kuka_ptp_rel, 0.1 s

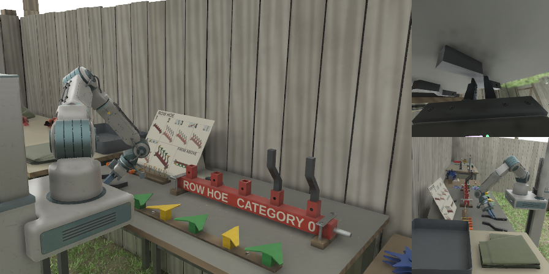R joints -59 65 -40 109 82 82 8, 358 317 17, -53 46 -71, -67 -75 1, 15. Torso joints 522. Base. Camera -464 -931 552, 75 63 -22, 65 -76 2

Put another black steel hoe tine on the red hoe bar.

PTP_REL {A1 0.02, A2 -0.10, A3 -0.04, A4 0.04, A5 -0.09, A6 0.03, A7 0.03}
GRIP(0.0)
